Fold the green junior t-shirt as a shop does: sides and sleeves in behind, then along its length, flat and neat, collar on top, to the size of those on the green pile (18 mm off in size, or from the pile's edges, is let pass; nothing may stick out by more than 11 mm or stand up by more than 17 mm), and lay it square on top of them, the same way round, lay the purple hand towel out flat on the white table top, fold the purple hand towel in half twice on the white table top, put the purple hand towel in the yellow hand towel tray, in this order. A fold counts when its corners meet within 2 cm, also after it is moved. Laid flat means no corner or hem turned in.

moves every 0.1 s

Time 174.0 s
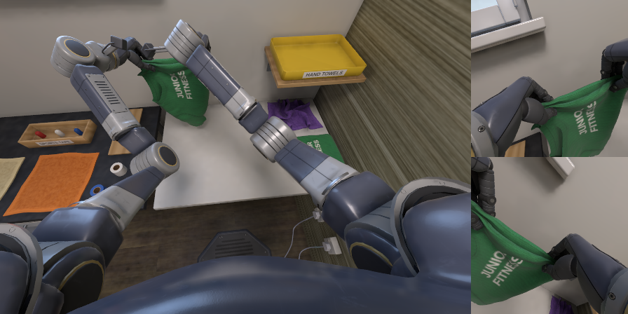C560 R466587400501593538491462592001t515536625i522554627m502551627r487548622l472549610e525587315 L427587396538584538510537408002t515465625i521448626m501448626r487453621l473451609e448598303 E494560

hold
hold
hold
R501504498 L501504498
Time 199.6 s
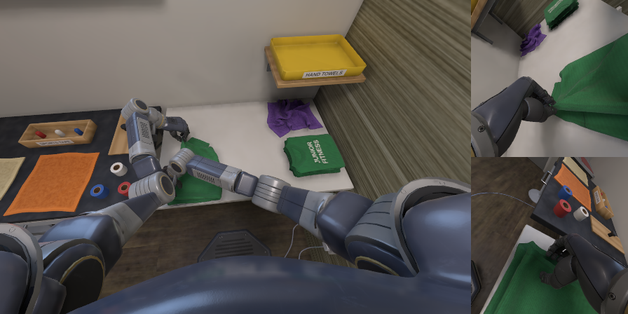C560 R433676317509600499401509507036t515521624i521572625m504572625r487572622l473574609e526615289 L439658368495600504407496464000t515462625i522448626m504451626r488453621l473451609e443613289 E494560

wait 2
Rt500503500i500497500m500498500r500496500l500497500
R503499499t500505500i500496500m500496500r500494500l500495500
Ri500496500r500494500
R503499499t500504500i500496500m500496500r500494499l500495500
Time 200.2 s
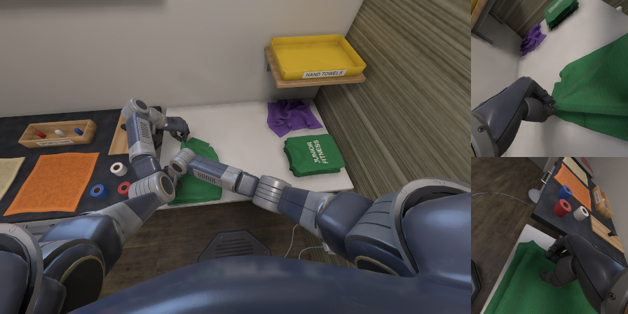C560 R433676317509600499401509507028t515525624i521569625m504569625r487567622l473570609e526616289 L439658368495600504407496464000t515462625i522448626m504451626r488453621l473451609e443612289 E494560

R503498499t500504500i500496500m500496500r500494500l500495500
R504498499i500496500r500494500l500495500
R503499498t499504500i500496500m500496500r500495500l500495500
R503499498t499504500i500496500m500496501r500494500l500495500
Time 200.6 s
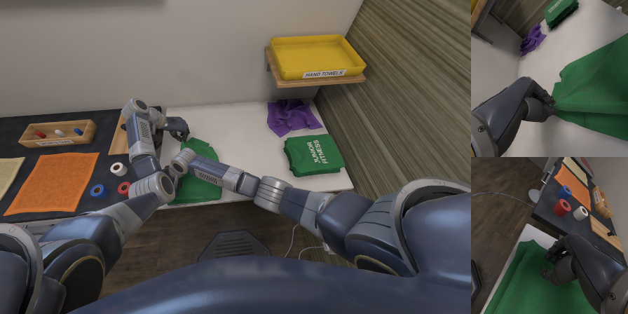C560 R434675317508600499401508507020t515529624i521564625m504564625r487560622l472564609e527616288 L439658368495600504407496464000t515462625i522448626m504451626r488453621l473451609e443612289 E494560

R503499499t500504500i500496500r500494500l500495500
R504499499t500504500i500495500m500496500r500494500l500495500
R504499499t500505500i500495500m500494500r500494500l500495500
R503499499t500505500i500495500r500494500l500495500
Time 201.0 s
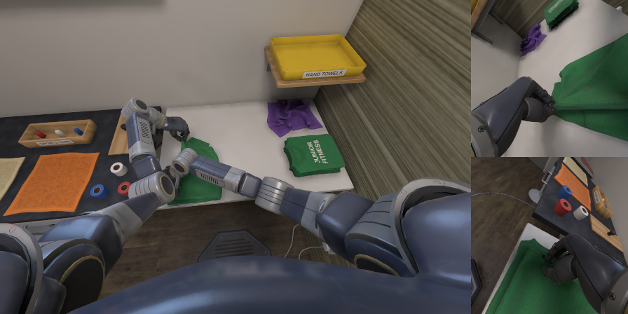C560 R435675317508600499401508507010t515534624i521558625m504559625r487553622l472558609e529617288 L439658368495600504407496464000t515462625i522448626m504451626r488453621l473451609e443612289 E494560

Rt500505500i500495500m500495500r500494500l500494500
Rt500505500i500495500m500494500l500494500
Rt500505500i500495500m500494500l501494500
Rt500506500i500494500m500494500
